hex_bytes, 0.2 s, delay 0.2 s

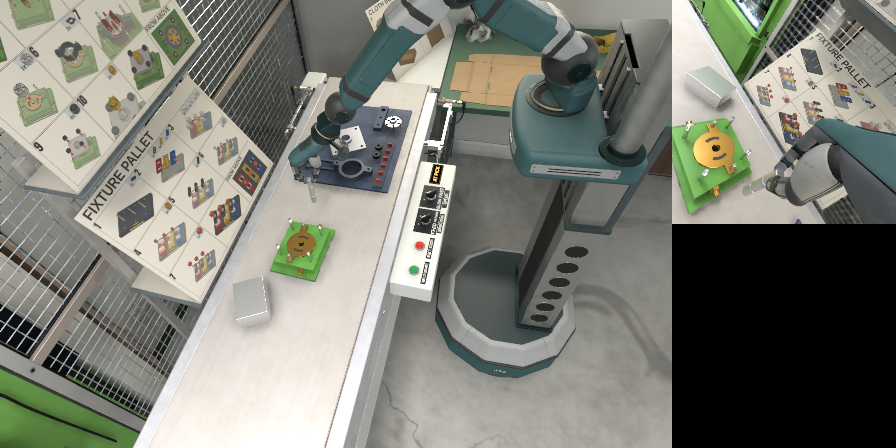R -181 875 824, 1 100 0, -100 1 -8, 0, tips 17 36 124, 17 58 125, 7 45 63. Base. Camera 1077, -10 79 60, 99 12 0

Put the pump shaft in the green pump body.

9A39148EC8177FB766FFF800800800800800800800800800800800800
